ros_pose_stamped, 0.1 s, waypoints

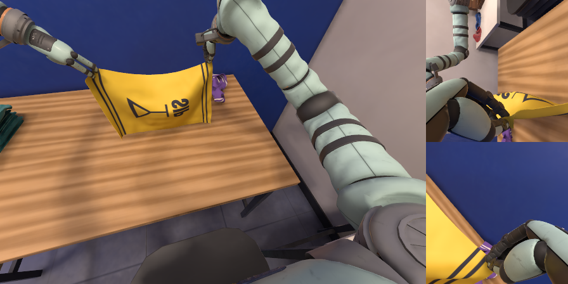R 628 -144 1108, 18 2 -98, 98 9 18, 0, tips 12 41 101, 18 45 104, 4 47 103. L 624 199 1107, 41 -29 -86, 57 82 0, 0, tips 13 -37 103, 19 -46 105, 3 -45 104. Base. Head -15 45. Camera 149 -21 1339, 57 -18 -80, -26 -97 4
right_pose: {position: {x: 0.6284, y: -0.1443, z: 1.1085}, orientation: {x: 0.673, y: 0.734, z: 0.066, w: 0.060}}
right_gripper: {position: 0.0000}
right_thumb: {thumb_x: 0.0121, thumb_y: 0.0414, thumb_z: 0.1011}
right_index: {index_x: 0.0179, index_y: 0.0451, index_z: 0.1042}
right_middle: {middle_x: 0.0038, middle_y: 0.0469, middle_z: 0.1035}
left_pose: {position: {x: 0.6236, y: 0.1986, z: 1.1071}, orientation: {x: 0.288, y: 0.922, z: -0.078, w: 0.248}}
left_gripper: {position: 0.0000}
left_thumb: {thumb_x: 0.0132, thumb_y: -0.0368, thumb_z: 0.1027}
left_index: {index_x: 0.0192, index_y: -0.0463, index_z: 0.1049}
left_middle: {middle_x: 0.0032, middle_y: -0.0454, middle_z: 0.1040}
base: {forward: 0.0000, left: 0.0000, turn_left: 0.000}
head: {pan: -0.262, tilt: 0.786}

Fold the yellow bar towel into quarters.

right_pose: {position: {x: 0.6291, y: -0.1440, z: 1.1093}, orientation: {x: 0.673, y: 0.734, z: 0.069, w: 0.065}}
right_thumb: {thumb_x: 0.0149, thumb_y: 0.0518, thumb_z: 0.0958}
right_index: {index_x: 0.0166, index_y: 0.0364, index_z: 0.0998}
right_middle: {middle_x: 0.0040, middle_y: 0.0432, middle_z: 0.1018}
left_pose: {position: {x: 0.6238, y: 0.1988, z: 1.1072}, orientation: {x: 0.286, y: 0.923, z: -0.079, w: 0.243}}
left_gripper: {position: 0.0001}
left_thumb: {thumb_x: 0.0151, thumb_y: -0.0528, thumb_z: 0.0953}
left_index: {index_x: 0.0169, index_y: -0.0336, index_z: 0.0989}
left_middle: {middle_x: 0.0040, middle_y: -0.0415, middle_z: 0.1017}
head: {pan: -0.260, tilt: 0.785}
